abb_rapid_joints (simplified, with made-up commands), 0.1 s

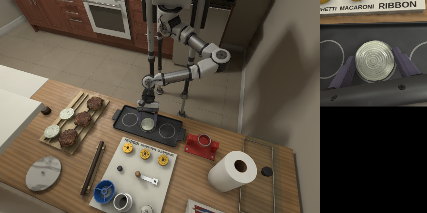R joints -60 87 104 128 141 76 -86, 747 -6 26, 63 9 -77, 15 -99 0, 70. Torso joints 630. Base. Camera 1132 154 786, -55 -13 -83, -23 97 0
MoveAbsJ [-59.8,86.6,103.9,127.9,141.1,75.7,-86.1], v10, fine, tool0;
g_MoveTo 69.7;
Set_torso [629.6];
Set_base [0.0,0.0,0.0];

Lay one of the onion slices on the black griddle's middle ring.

MoveAbsJ [-59.7,86.2,104.3,127.7,141.6,75.5,-86.2], v40, fine, tool0;
g_MoveTo 85.7;
